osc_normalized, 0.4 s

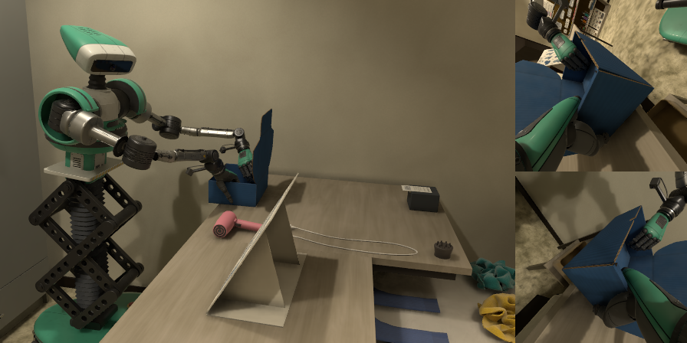R 539 115 822, 46 -12 -88, -1 99 -13, 4, tips 15 37 124, 22 56 125, 3 56 125, -12 55 121, -27 53 109. L 561 394 828, 47 2 -88, -2 100 1, 4, tips 14 -38 124, 20 -56 124, 4 -57 125, -12 -58 121, -27 -57 109. Base. Camera 984 -1707 1462, -18 95 -27, 98 19 3

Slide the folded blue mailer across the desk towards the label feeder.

[0.099, -0.224, 0.000, -0.002, 0.001, -0.011, 1.00, 0.000, 0.000, 0.000, 0.000, 0.000, 0.000, 0.000, 0.000, 0.000, 0.000, 0.000, 0.000, 0.000, 0.000, 0.000, 0.107, -0.222, 0.000, -0.001, -0.001, -0.011, 1.00, 0.000, 0.000, 0.000, 0.000, 0.000, 0.000, 0.000, 0.000, 0.000, 0.000, 0.000, 0.000, 0.000, 0.000, 0.000, 0.000, 0.000, 0.000]
